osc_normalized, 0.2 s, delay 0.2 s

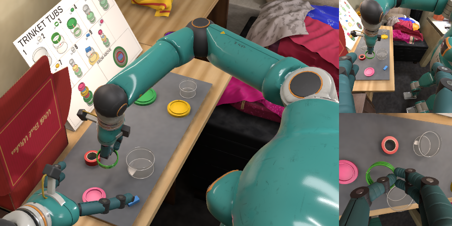R 487 -191 96, 18 -26 -95, -1 -97 26, 0, tips 0 -7 145, 12 6 146, -12 6 146. L 394 77 305, -18 -89 -43, -98 16 7, 126, tips 0 75 145, 12 -74 147, -12 -74 147. Base. Camera 80 581 1048, 22 -68 -70, -95 -32 1

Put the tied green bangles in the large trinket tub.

[-0.054, -0.043, 0.039, -0.061, -0.011, 0.218, 1.00, 0.000, 0.000, 0.000, 0.000, 0.000, 0.000, 0.000, 0.000, 0.000, 0.000, 0.000, 0.000, 0.000, 0.000, 0.000, -1.00, 0.000, 0.000, 0.000, 0.000, 0.000, 0.000, 0.000, 0.000, 0.000, 0.000, 0.000, 0.000]
